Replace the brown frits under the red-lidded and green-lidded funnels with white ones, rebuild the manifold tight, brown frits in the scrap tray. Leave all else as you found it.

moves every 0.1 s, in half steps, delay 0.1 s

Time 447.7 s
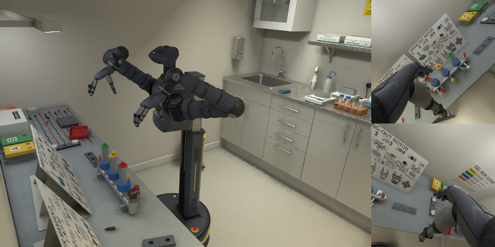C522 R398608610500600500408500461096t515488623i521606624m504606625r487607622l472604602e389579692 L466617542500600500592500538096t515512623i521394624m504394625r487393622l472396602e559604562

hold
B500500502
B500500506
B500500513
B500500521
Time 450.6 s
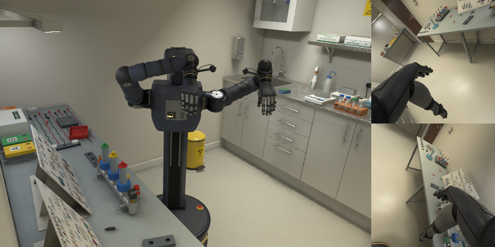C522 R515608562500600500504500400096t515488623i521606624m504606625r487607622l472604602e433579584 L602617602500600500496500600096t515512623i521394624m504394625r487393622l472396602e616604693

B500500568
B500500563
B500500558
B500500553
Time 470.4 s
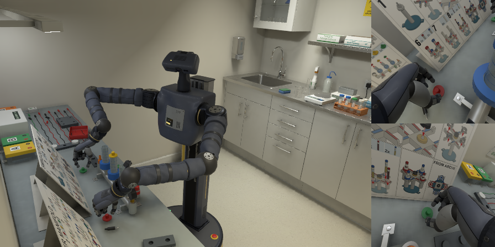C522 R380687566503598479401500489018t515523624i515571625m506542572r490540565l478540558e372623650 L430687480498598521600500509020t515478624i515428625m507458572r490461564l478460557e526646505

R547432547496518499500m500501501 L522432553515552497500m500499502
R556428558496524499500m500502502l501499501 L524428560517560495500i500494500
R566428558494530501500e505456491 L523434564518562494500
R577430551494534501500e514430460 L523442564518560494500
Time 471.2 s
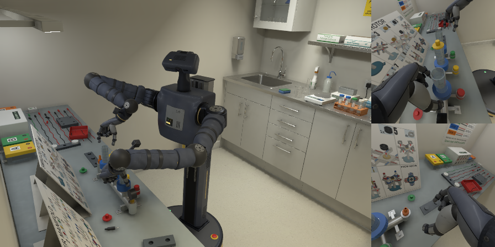C522 R408662581488595470408500538043t515507624i515586626m506544574r490540566l479539560e378600637 L440668503522592533583500444043t515493624i515413625m506457574r490460566l479461560e515638507

R555500408492552504500e610424371 L507526508
R532500395493542505500e600454396
R513506403495532503500e569494419
R502518420496522502500
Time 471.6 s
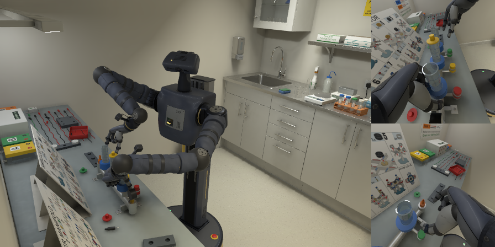C522 R418662560473592472427499569043t515507624i515586626m506544574r490540566l479539560e399585608 L442672504523591534583500444043t515493624i515413625m506457574r490460566l479461560e518642507

R494528444496512502500
R490536464497506500500
R488536480
R489534488t500503500i500498500 Lt500496500i500502500
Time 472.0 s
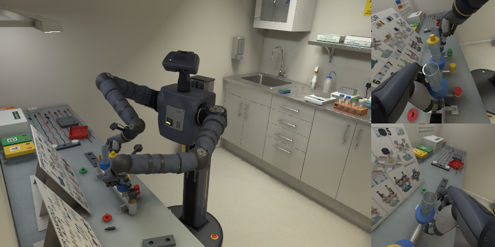C522 R416669549470592474434500575043t515507624i515586626m506544574r490540566l479539560e405590598 L441672504523591534583500444043t515493624i515413625m506457574r490460566l479461560e518642507

R492522494t500512500i500490500 Lt500488500i500511500
R497508498500498500500t500512500i500489500 L500500500500498500500t500487500i500512500
Rt500511500i500490500 Lt500494500i500508500
Rt501504500i501494500 L502500501500500500500t501495499i501506499m500500499l500500499
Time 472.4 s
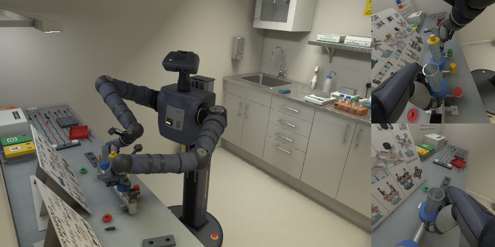C522 R415672548470592473433500575034t515513624i514580626m506544574r490540566l479539560e405594596 L441672504522591534583500444032t515486625i514420626m506457574r490460566l479461560e518642507

Rt501513498i502485498m500500497r500500497l500500498 L500500500500502500500t502486498i502515498m500500497r500500497l500500497
Rt501522496i503477495 L500500500t502479496i503522496
Rm500500497r500500497l501500497 Lm500500497r500500497l501500497
R500500500t501525495i503475495m500500497r500500497 Lt501476495i502525495m500500497r500500497l501499498
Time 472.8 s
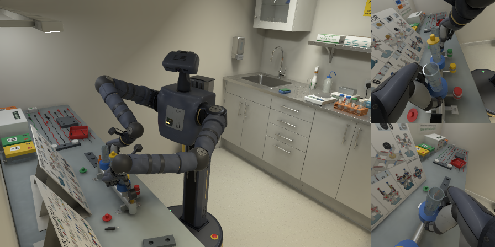C522 R415672548470592473433500575033t515514624i515579625m506544571r490540563l479539558e405594596 L441672504523591534583500444031t515485624i515421625m507456572r491460563l479461557e518642507

Ri503476495m500500497r500500497l501501497 L502498501500498500500m500500497r500500497l501499498
R499500502500478500500m500500497r500500497 L503498500500478500500m500500497r500500497l500500498
R495500503499452502500 L507500498500452500500t503477495m500500497r500500497l500500498e574514484
R491500505499424502500m500500497r500501497l500500498 L510500497500424500500
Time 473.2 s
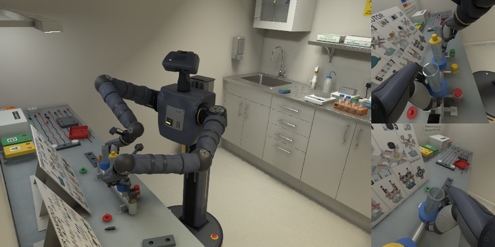C522 R415672548473592470426500567032t515514624i515579625m506544568r490540560l479540554e404593597 L442672504519591536588500453031t514485624i514421625m507456568r491460560l479460554e520643506

R489500504500404500500 L512500497500404500500m500500497r499499498l500499498
R489500504500402500500m500500497l500500498e443476588 L513500500500400500500
R489500501500410500500e446486590 L510500503500408500500
R490500500500416500500m500501498r499501499l500501499e447498596 L508500503500416500500m500499498r500499499l500499499
